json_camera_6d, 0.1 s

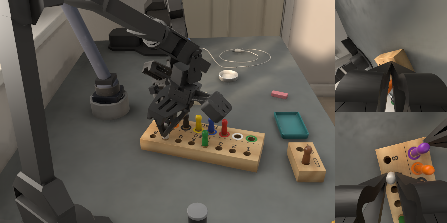R -1 44 771, -17 76 62, 52 -47 72, 13. L -16 3 852, -24 94 -25, 73 34 59, 0. Camera 494, -5 -85 -53
{"right": {"position": [-0.001, 0.044, 0.771], "rotation": [-0.839, -0.443, 0.317, 0.518, -0.469, 0.716], "gripper": 0.013}, "left": {"position": [-0.016, 0.003, 0.852], "rotation": [-0.641, 0.039, 0.767, 0.730, 0.341, 0.593], "gripper": 0.000}}

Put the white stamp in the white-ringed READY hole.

{"right": {"position": [-0.001, 0.042, 0.770], "rotation": [-0.838, -0.443, 0.317, 0.518, -0.466, 0.717], "gripper": 0.003}, "left": {"position": [-0.016, 0.003, 0.852], "rotation": [-0.642, 0.039, 0.766, 0.729, 0.342, 0.593], "gripper": 0.000}}
